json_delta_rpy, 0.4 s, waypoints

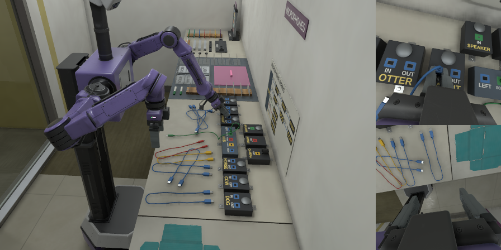R 344 -429 331, 0 0 -100, 0 -100 0, 94. L 643 205 60, 64 0 -76, -1 -100 0, 15. Base. Camera 508 -1311 951, -5 84 -54, 100 6 0

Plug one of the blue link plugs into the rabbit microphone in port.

{"right": {"position": {"x": 1.3, "y": 0.6, "z": -0.5}, "rotation": {"roll": -0.1, "pitch": 0.1, "yaw": 0.0}}, "left": {"position": {"x": -4.2, "y": 0.3, "z": -20.4}, "rotation": {"roll": 0.2, "pitch": 0.8, "yaw": 0.0}, "grip": 0.00}}
